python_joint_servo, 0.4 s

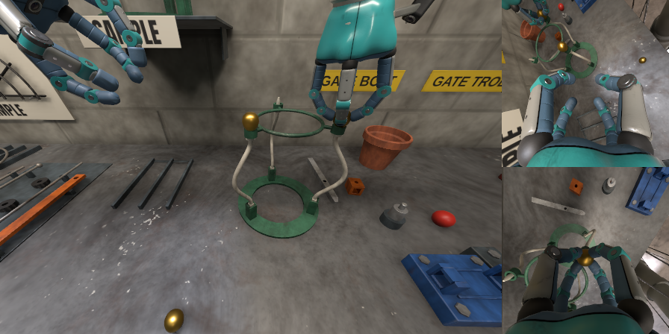R joints 85 38 -75 104 85 -97 -73, 421 -122 241, 7 -19 -98, -91 40 -14, 16, tips 0 -15 121, 15 0 121, 0 15 121, -15 0 121. L joints 50 71 -41 128 -77 61 -108, 366 162 298, 7 -65 -76, -99 -16 4, 43, tips 0 28 123, 28 0 123, 0 -28 123, -28 0 123. Torso joints 582. Base. Head 3 37. Camera 162 5 330, 80 4 -60, 5 -100 0
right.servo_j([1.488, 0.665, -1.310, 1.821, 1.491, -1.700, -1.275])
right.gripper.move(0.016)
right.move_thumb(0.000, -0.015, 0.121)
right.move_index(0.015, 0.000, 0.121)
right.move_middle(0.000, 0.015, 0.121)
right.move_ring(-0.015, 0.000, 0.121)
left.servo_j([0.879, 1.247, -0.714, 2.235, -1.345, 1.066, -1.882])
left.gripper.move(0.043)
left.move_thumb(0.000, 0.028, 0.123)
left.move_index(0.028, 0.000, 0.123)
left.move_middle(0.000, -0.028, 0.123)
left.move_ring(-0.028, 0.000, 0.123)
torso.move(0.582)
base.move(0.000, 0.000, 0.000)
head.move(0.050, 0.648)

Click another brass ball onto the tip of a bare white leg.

right.servo_j([1.460, 0.656, -1.332, 1.813, 1.460, -1.675, -1.279])
right.gripper.move(0.002)
right.move_thumb(0.000, 0.020, 0.088)
right.move_index(-0.028, 0.000, 0.072)
right.move_middle(0.000, -0.029, 0.070)
right.move_ring(0.028, 0.000, 0.071)
left.servo_j([0.883, 1.241, -0.717, 2.226, -1.343, 1.071, -1.885])
